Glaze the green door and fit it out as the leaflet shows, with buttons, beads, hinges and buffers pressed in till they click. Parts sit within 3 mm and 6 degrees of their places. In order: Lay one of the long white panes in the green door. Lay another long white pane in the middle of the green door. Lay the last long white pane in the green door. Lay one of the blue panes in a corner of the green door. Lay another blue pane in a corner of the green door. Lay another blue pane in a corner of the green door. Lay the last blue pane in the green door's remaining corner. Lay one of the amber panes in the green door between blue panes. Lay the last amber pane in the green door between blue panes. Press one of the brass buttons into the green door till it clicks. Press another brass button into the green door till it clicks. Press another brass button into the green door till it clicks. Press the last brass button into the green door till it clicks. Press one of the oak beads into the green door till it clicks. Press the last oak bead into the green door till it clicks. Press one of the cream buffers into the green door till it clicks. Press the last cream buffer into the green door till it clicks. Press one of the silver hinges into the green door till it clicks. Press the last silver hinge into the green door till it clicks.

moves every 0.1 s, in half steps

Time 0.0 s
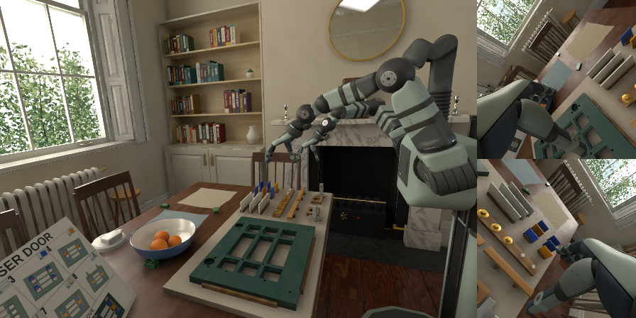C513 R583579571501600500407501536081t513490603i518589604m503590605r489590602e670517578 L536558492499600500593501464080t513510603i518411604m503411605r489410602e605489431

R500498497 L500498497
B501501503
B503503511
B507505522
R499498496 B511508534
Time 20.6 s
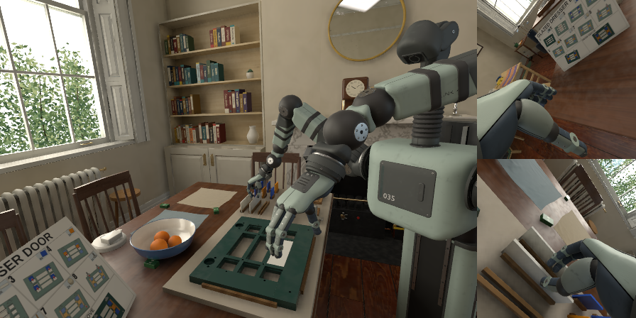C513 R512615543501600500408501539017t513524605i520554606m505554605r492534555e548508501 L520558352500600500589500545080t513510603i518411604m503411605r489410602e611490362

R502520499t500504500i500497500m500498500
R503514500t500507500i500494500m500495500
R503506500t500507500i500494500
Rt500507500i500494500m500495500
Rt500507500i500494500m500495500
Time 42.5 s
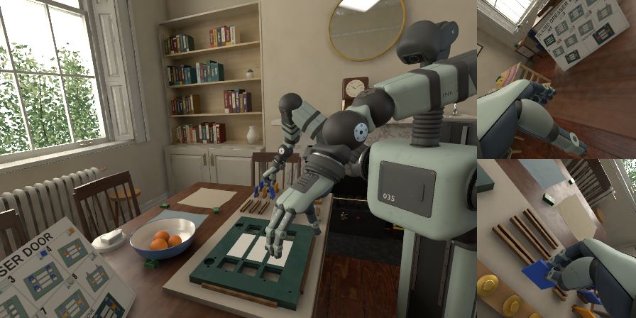C513 R533608547515599497409515540000t512535604i520545606m505546605r492535547e547506495 L520558352500600500589500545080t513510603i518411604m503411605r489410602e611490362

R484494388494500485500
R484494388494500485500
R487494389496500484500
R487494389497502485500
R485496387495502486500
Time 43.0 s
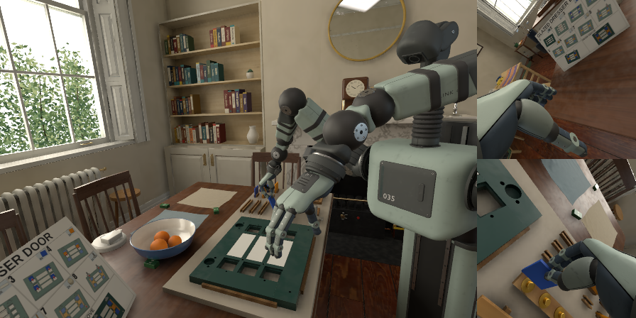C513 R528606515530595493413530540000t512535604i520545606m505546605r492536547e544503466 L520558352500600499589500545080t513510603i518411604m503411605r489410602e612490362

R485496387494500485500
R487498389496500484500
R485498387497500485500e526516402
R485498387495500486500e530518412
R485500387494502485500e534510434
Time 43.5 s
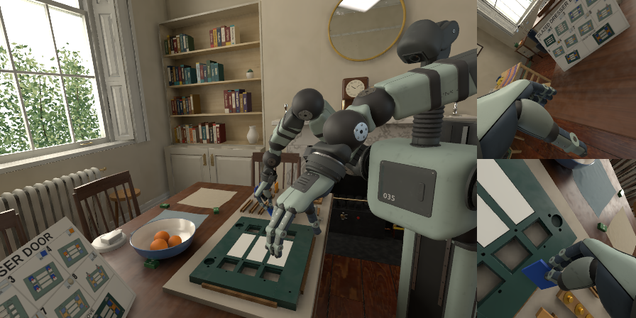C513 R523606485543590489419544538000t512535604i520545606m505546605r492536547e550506439 L520558352500600499589501545080t513510603i518411604m503411605r489410602e611489362

R485502390494502485500e537492466
R485502390495500486500e534476493
R485502390497500485500e524474510
R485502387497502485500e510480520
R485504387494502485500e496490518
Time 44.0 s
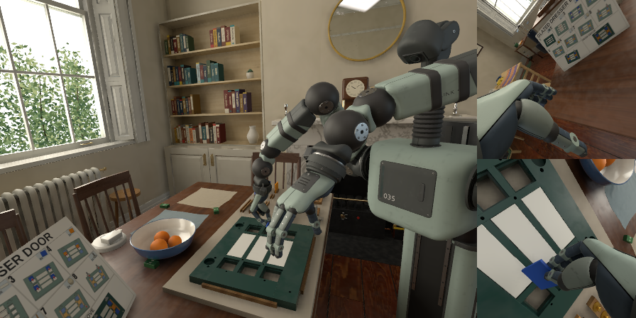C513 R519607456555582486426556538000t512535604i520545606m505546605r492536547e558501436 L520558352500600500589501545080t513510603i518411604m503411605r489410602e612489362

R487504389494500485500e486506505
R487504389495500486500
R487506389495500486500
R488508391494500485500
R490514404494502485500
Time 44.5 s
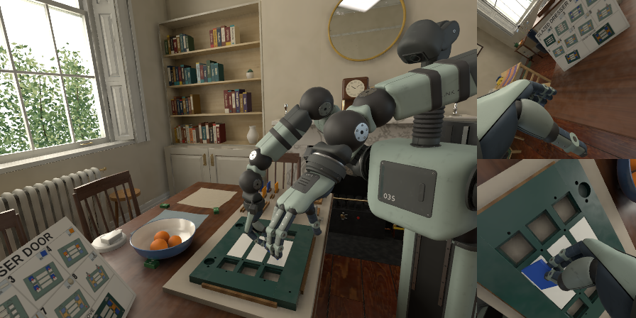C513 R515608426566573482435567535000t512535604i520545606m505546605r492536547e553506435 L520558352500600500589501545080t513510603i518411604m503411605r489410602e612489362

R491520430496502488500
R496520456497500492500t508540471
R499510481498500497500
hold
hold
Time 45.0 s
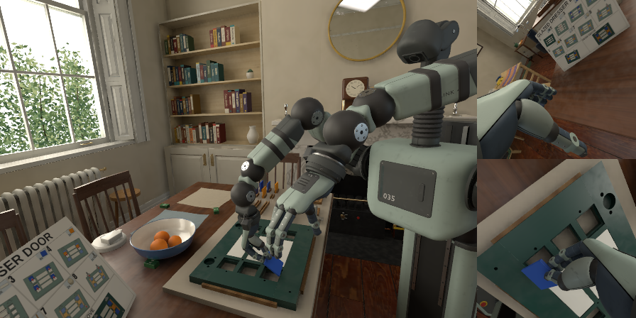C513 R513612416570568480440572534000t512535604i520545606m505546605r492536547e547511435 L520558352500600500589500545080t513510603i518411604m503411605r489410602e612489362

hold
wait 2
R501500502
hold
hold
R501502502502500503500
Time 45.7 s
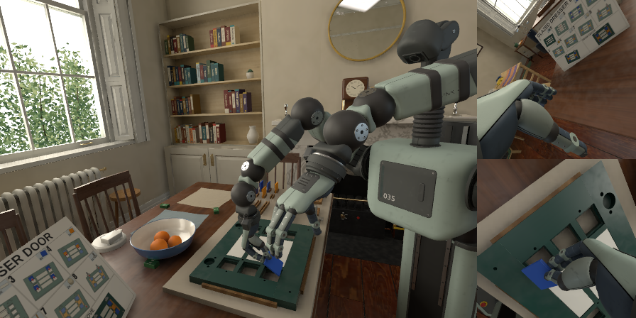C513 R513612416570568480440572534000t513535604i520545606m505546605r492536547e547511435 L520558352500600500589500545080t513510603i518411604m503411605r489410602e612489362

R498504501504502505500
R500506500506502505500
R501506502506502505500
R501506502
R501506502
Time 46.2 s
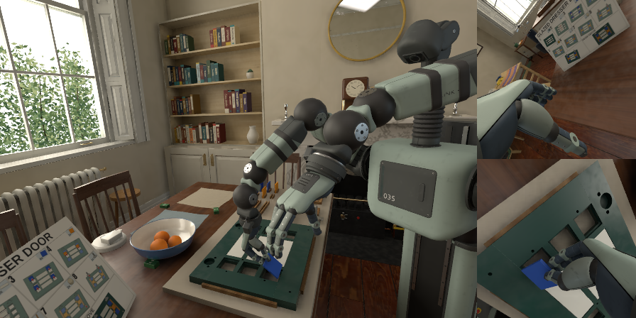C513 R512614416567572482437568538000t513535604i520545606m505546605r492536547e549512433 L520558352500600500589500545080t513510603i518411604m503411605r489410602e612489362

R502508499
R500508497
R500506493
R501504494497500502500t505532481i495481490m498482489
R504506502489500505500t502512496i498493498m499493497
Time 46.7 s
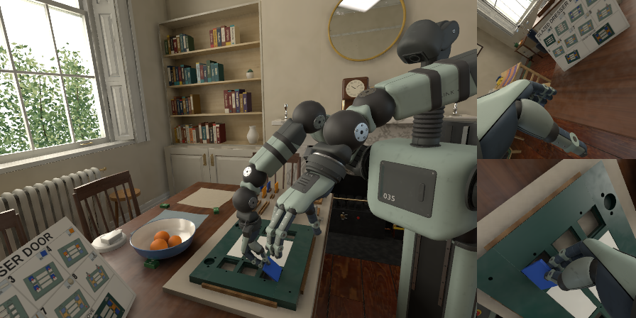C513 R512616415567572481437568537000t512534604i520545606m505546605r492536547e548514432 L520558352500600500589500545080t513510603i518411604m503411605r489410602e612489362

R506506508480500510500t500499500i500501500m499500500
R506504508483500507500m500501500
R506502505t500500499i500501499
Rm501501499
R503498500t500498500i500503500m500503500
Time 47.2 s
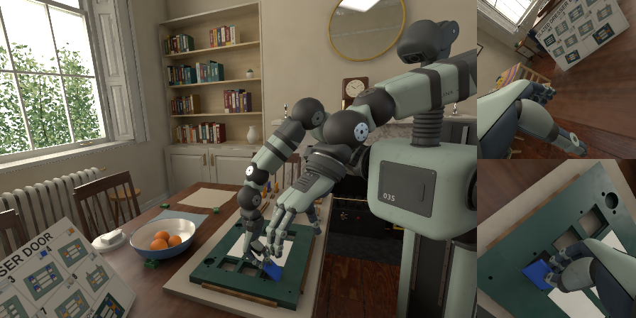C513 R513617416563573474434569530003t512532604i520547605m506548605r492536547e548512435 L520558352500600500589500545080t513510603i518411604m503411605r489410602e612489362

R501490502t500494500i500506500m500507500r500499503
R500484503502500503500t500494500i500506500r500498505
R494494505505500511500t500496500i500503500m500503500r500498505
R489510505507498520500m500499500r500499505
R485520506509498523500i500499500r500500504
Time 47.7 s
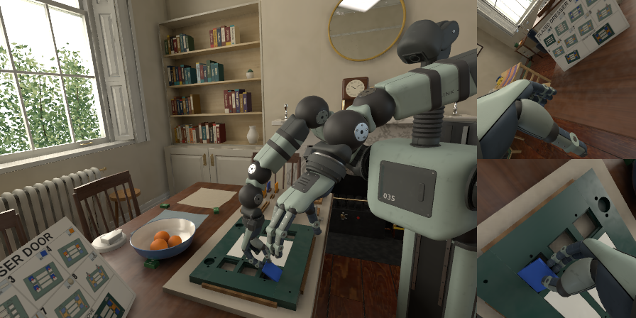C513 R511617417558578477429563532015t512526604i520553606m505553605r492534552e550511432 L520558352500600500589501545080t513510603i518411604m503411605r489410602e612489362

R483520507509498523500r500500503e509510479
R496512501507498520500e511502487
R512504496505498514500r500500501e517494490
R518500494503500508500t500501500e513494493
R513498498501500504500e502494503
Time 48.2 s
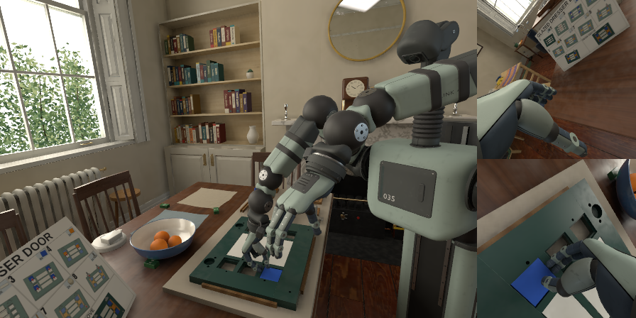C513 R510620417546587483420549535014t512526604i520552605m505552605r492534555e554510428 L520558352500600500589500545080t513510603i518411604m503411605r489410602e612489362

R498494501501500504500e496496508
R489492505501500504500e494498509
Re496500505
R500496503501500502500
hold
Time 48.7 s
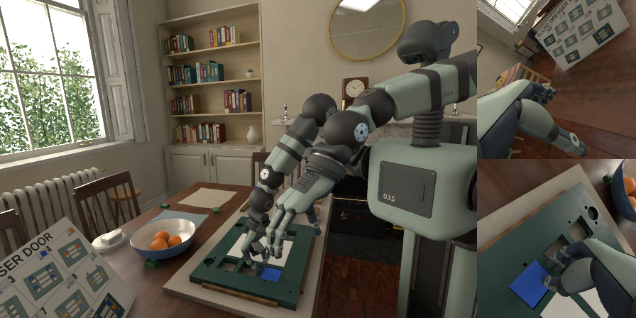C513 R509619418544588483419547535013t512527604i520552605m505552605r492534555e554509430 L520558352500600500589500545080t513510603i518411604m503411605r489410602e612490362

hold
R503482515501500502500t500498500i500502500m500502500e499486516
R506468533501500504500t500497500m500503500e503470532
R510470565502500506500e507466537
R514482591502500506500
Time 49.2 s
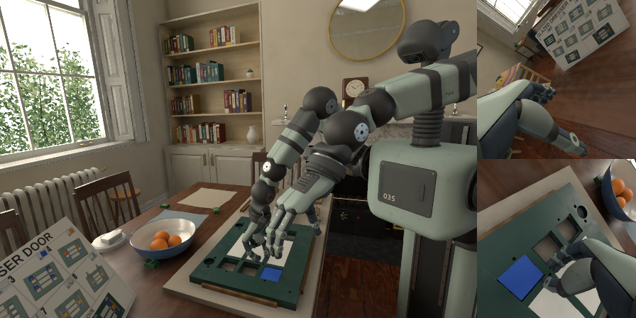C513 R510615425542590484418544536017t512524604i520554605m505554605r492534555e556504435 L520558352500600500589500545080t513510603i518411604m503411605r489410602e612489362

R515486607503500508500
R515490610503500508500
R515492610503498508500
R517492609503500508500
R518490610503500508500e495488538
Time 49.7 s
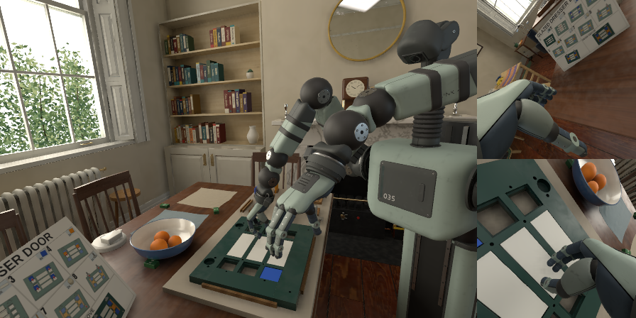C513 R514612453535593486415538536018t512524604i520554605m505555605r492534555e556497446 L520558352500600500589500545080t513510603i518411604m503411605r489410602e612489362

R517490609503500508500e492490540
R517490609503500508500
R517490609505500506500
R517492609505500506500
R515492610503500508500
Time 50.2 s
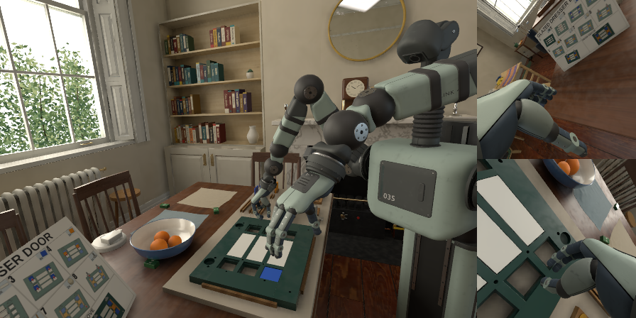C513 R518610482529595489413531537018t512524604i520554605m505555605r492534555e555494462 L520558352500600500589500545080t513510603i518411604m503411605r489410602e611489362

R518492610503500508500
R518492610503500508500
R518494608505500506500e493510555
R518496608505500506500e482518540
R515494607505500506500e478524538
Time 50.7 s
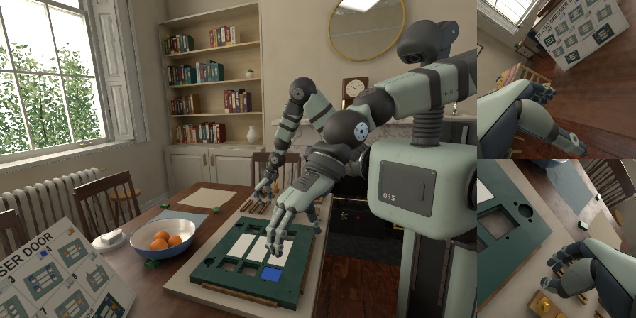C513 R523609511523597491411525538018t512524604i520554605m505555605r492534555e554495480 L520558352500600500589501545080t513510603i518411604m503411605r489410602e611489362

R517494609503500508500e485524555
R518496610503500508500e485528558
R518496610504500509500e490530561
R518498608504500509500e486538559
R517496606503500508500e495536565
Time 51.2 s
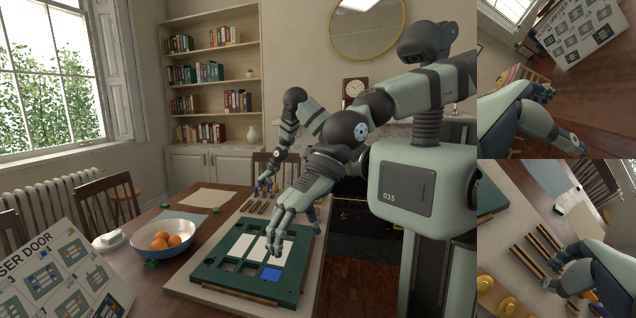C513 R526609537517598493409518538018t512524604i520554605m505555605r492534555e551503496 L520558352500600500589500545080t513510603i518411604m503411605r489410602e611490362

R517498609503500508500e507536571
R517498609503500508500e506544570
R517498606503500508500e505550565
R518498608504500509500e506556567
R515498607504500509500e511564566
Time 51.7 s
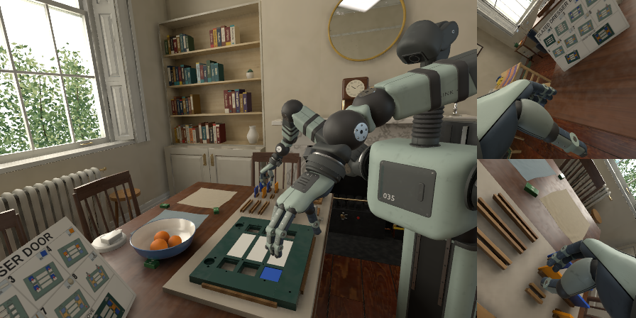C513 R531609569510599496408510538018t512524604i520554605m505555605r492534555e553515514 L520558352500600500589501545080t513510603i518411604m503411605r489410602e611489362

R517500609504502509500e512574565
R515502607504502509500e518586566
R515506600503500508500e528590563
R512514575503498508500e532580551
R508516549e526564536
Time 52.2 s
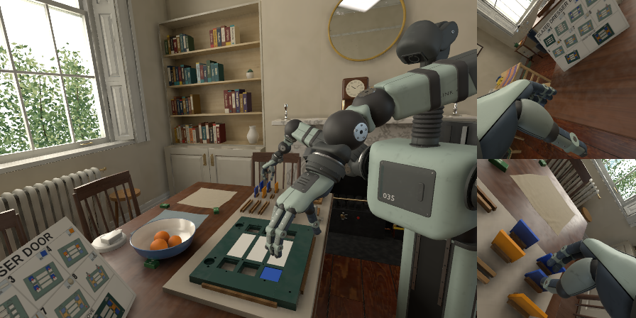C513 R534611595503600499408503539018t512524604i520554605m505555605r492534555e559536531 L520558352500600500589501545080t513510603i518411604m503411605r489410602e611490362

R504510522502500503500
R502502506
hold
R502496499501500502500
hold
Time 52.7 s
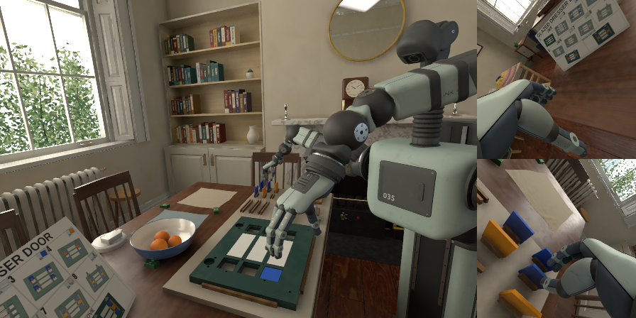C513 R535613598502600500408502539018t512524604i520554605m505555605r492534555e561540533 L520558352500600500589500545080t513510603i518411604m503411605r489410602e611490362

R503500500
R503508500
R503516500
R503520500501502502500
R504520499t500501500i500498500m500498500
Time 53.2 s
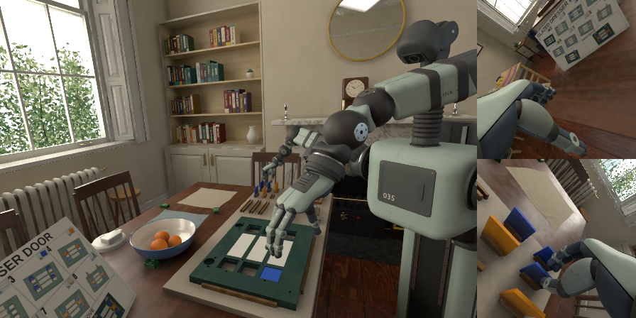C513 R535616598501600500408501539018t512524604i520554605m505555605r492534555e561542533 L520558352500600500589500545080t513510603i518411604m503411605r489410602e611490362

R504512499t500504500i500494500m500495500
R503506500m500495500
Rt500504501i500494500m500495500
Rt500504501i500494500m500494500
Rt500504500i500494500m500494500
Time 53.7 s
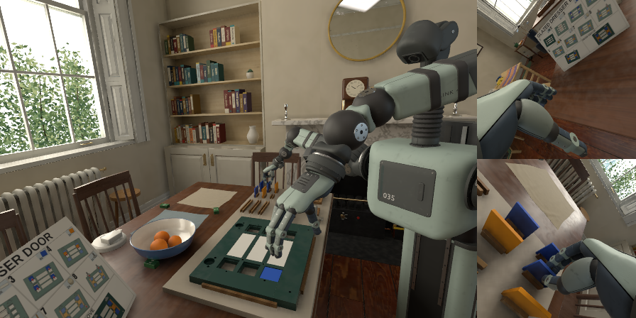C513 R535618598501600500408501540008t512528605i520548606m505549606r492534555e561543534 L520558352500600500589500545080t513510603i518411604m503411605r489410602e611490362

R503498498t500506500i500495500m500494500
Ri499498499m500497499
Rt502519492i497490495m499492495r500500499
Rt505535480i495483491m498485490r500500497
Rt508544467i494478486m498480485
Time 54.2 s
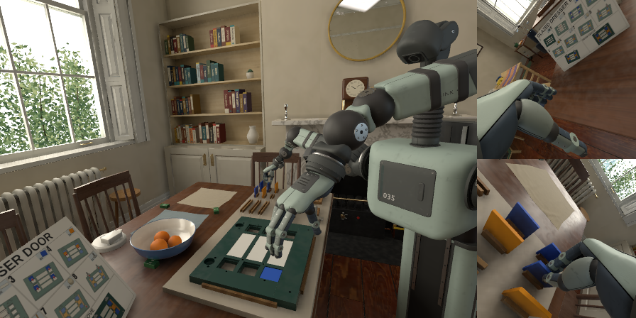C513 R535618598501600500408501540000t512531605i520543606m505544605r492534554e561543534 L520558352500600500589500545080t513510603i518411604m503411605r489410602e611490362

Rt508543468m498481486
Rt508543469i493476486m498479486r500500498
R503496498t508542470i493475486r500500498
R505496496r500500498
hold
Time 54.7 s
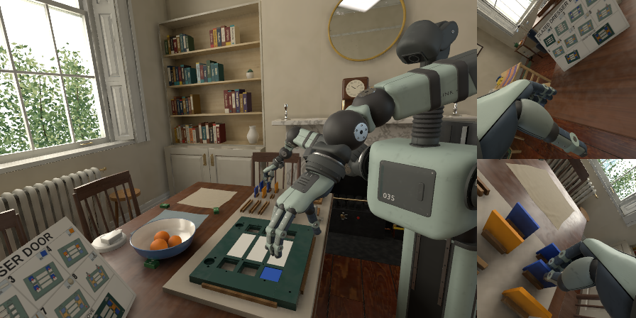C513 R535618598501600500408501540000t512533604i520544606m505544605r492534551e561542534 L520558352500600500589500545080t513510603i518411604m503411605r489410602e611490362

Rr500500498
hold
hold
R503474498r500501498
R503448493500500497500
R503424473498500494500
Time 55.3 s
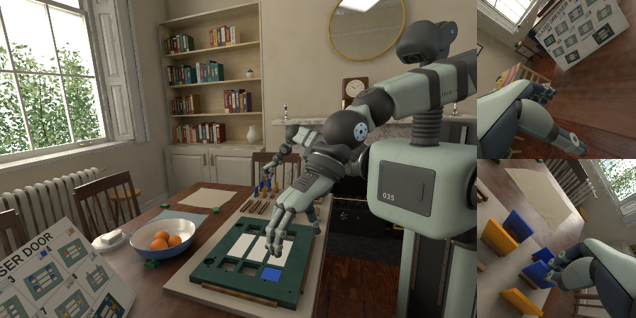C513 R535611597502600500408502540000t512533604i520543606m505544605r492535547e560539532 L520558352500600499589501545080t513510603i518411604m503411605r489410602e611490362

R503418449497500490500
R500434421497500485500r500501499
R500460401494500482500e449426419
R501484391493500480500e460424413
R503496387493500480500e460442410
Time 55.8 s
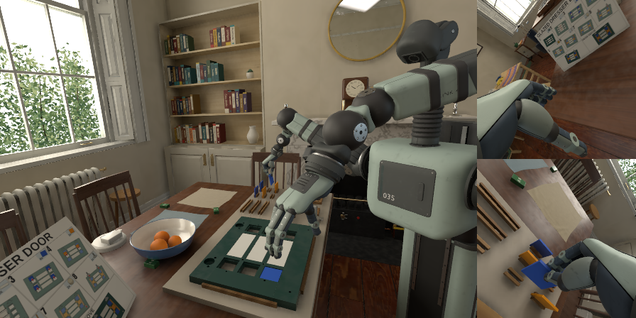C513 R535599574516599496410516540000t512533604i520543606m505544605r492536547e548521515 L520558352500600500589500545080t513510603i518411604m503411605r489410602e611489362

R504502386493500480500
R504502386493502480500
R503504387493502480500
R501504388494500482500
R504504389494500482500
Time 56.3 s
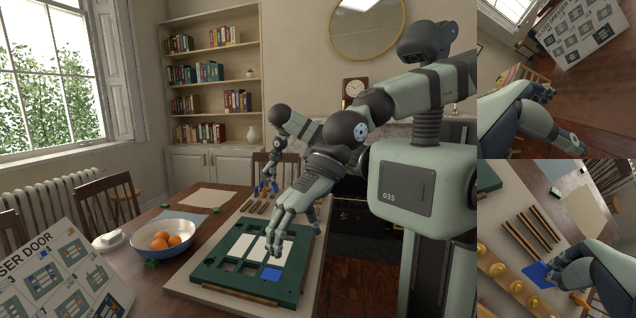C513 R535600544533594491414534539000t512533604i520543606m505544605r492536546e536515488 L520558352500600499589500545080t513510603i518411604m503411605r489410602e611489362

R504506389495502479500
R502508390495502479500e481516391
R501508388494500482500e489520392
R501510388494500482500
R502512390494502482500
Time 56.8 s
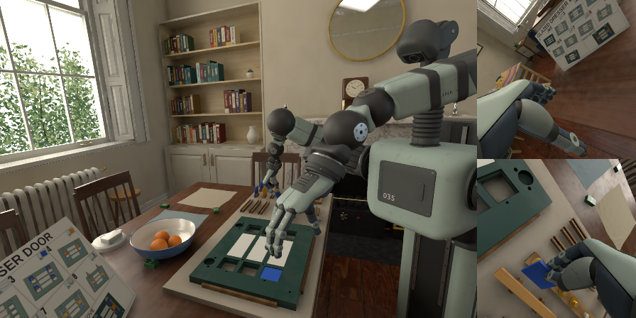C513 R535602517548587487421549538000t512533604i520543606m505544605r492536546e532519459 L520558352500600500589500545080t513510603i518411604m503411605r489410602e611489362

R502512390493502480500
R502512390493500480500
R502514390494500482500e531522406
R504514389494502482500e536524413
R502518390496502481500
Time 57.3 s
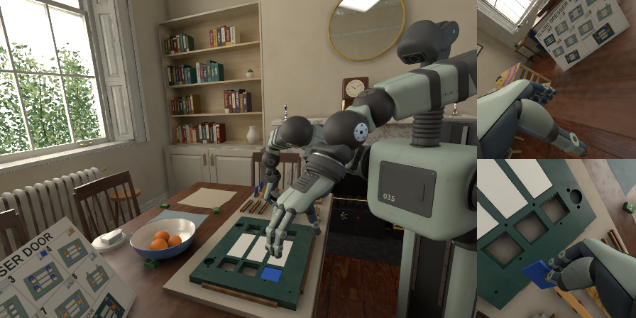C513 R535606485563575482433565536000t512533604i520543606m505544605r492536546e539524434 L520558352500600500589500545080t513510603i518411604m503411605r489410602e612490362

R501520398494500482500e535508445
R503524422495500486500e525498470
R503522449497502490500e512500486
R501514474
R501504492499500498500
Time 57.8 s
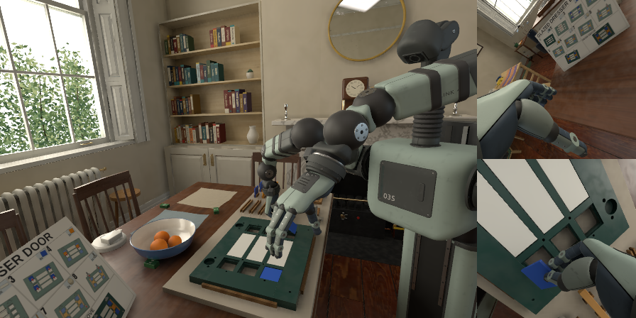C513 R535611470570568480440572535000t512533604i520543606m505544605r492536546e545525425 L520558352500600500589500545080t513510603i518411604m503411605r489410602e612489362

hold
hold
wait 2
R500500503i492475485
hold
hold
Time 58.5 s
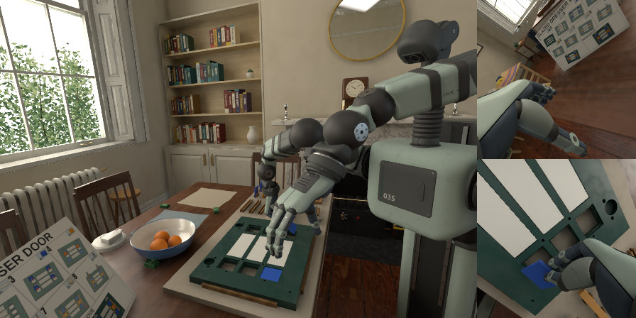C513 R535612470570568480440572534000t512533604i520543606m505544605r492536546e545525426 L520558352500600500589500545080t513510603i518411604m503411605r489410602e612489362

hold
R502504499501502502500
R502510499504504502500
R500512500507504503500
R500512500505504504500e504500495
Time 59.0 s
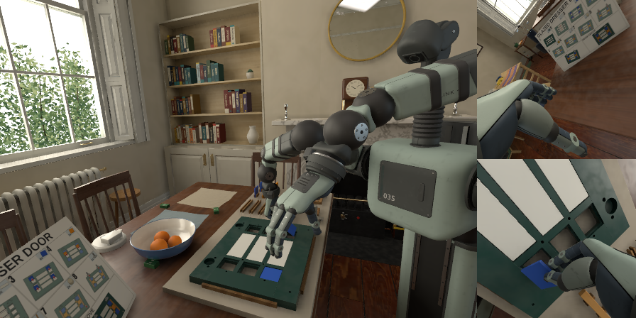C513 R535614470569570481440570538000t512533604i520543606m505544605r492536546e545526424 L520558352500600500589500545080t513510603i518411604m503411605r489410602e612489362

R502512499e501494502
R503510498e499492506
R502506496e501492504
R501502494t505534481i494480490m499483490e500490507
R503504500491500504500t501513495i498493497m500494497
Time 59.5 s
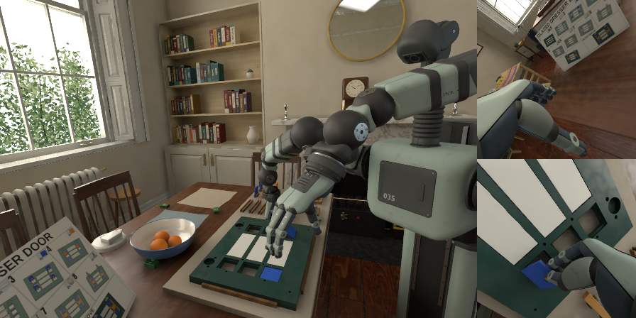C513 R535616469568570480439570538000t512533604i520543606m505544605r492536546e545524426 L520558352500600500589501545080t513510603i518411604m503411605r489410602e612489362

R505506506480500510500t500499500i500501500m500501500
R506506508483502507500
R505502504t501500500i500501500
Ri500501500m500501500
R504496499t500498499i500503499m500503499
